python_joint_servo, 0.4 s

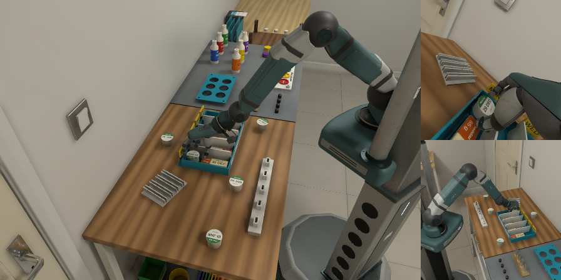R joints -57 44 105 -19 7, 393 546 49, 6 24 -97, 61 76 23, 36, tips 15 11 124, 15 82 126, 6 43 69. Torso joints 667. Base. Camera -370 969 866, 63 -41 -65, -55 -83 -1
arm.servo_j([-0.993, 0.771, 1.826, -0.337, 0.129])
arm.gripper.move(0.036)
arm.move_thumb(0.015, 0.011, 0.124)
arm.move_index(0.015, 0.082, 0.126)
arm.move_middle(0.006, 0.043, 0.069)
torso.move(0.667)
base.move(0.000, 0.000, 0.000)

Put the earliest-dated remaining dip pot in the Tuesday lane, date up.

arm.servo_j([-0.994, 0.755, 1.830, -0.325, 0.129])
arm.gripper.move(0.035)
arm.move_thumb(0.015, 0.012, 0.125)
arm.move_index(0.015, 0.081, 0.126)
arm.move_middle(0.006, 0.043, 0.075)
